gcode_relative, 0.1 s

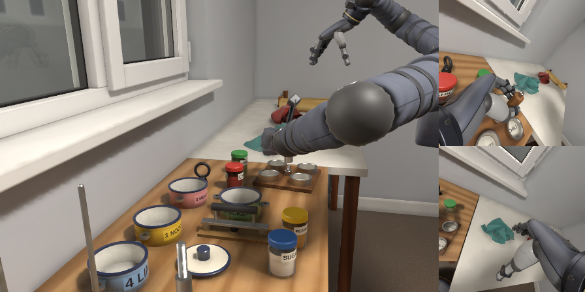R 431 -89 332, 0 0 -100, 100 0 0, 96, tips 15 -12 123, 21 106 124, 4 106 125, -13 107 122, -28 104 102. L 441 170 128, -1 -94 -35, -100 1 0, 20, tips 15 -28 124, 24 -63 125, 6 -63 126, -10 -43 56, -22 -42 51. Camera -39 1083 413, 60 -75 -28, -78 -62 -3

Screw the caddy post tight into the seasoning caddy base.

T2 G91 G1 X-0.4 Y-0.1 Z-1.2 A0.3 B-0.2 C0.0 S4.5
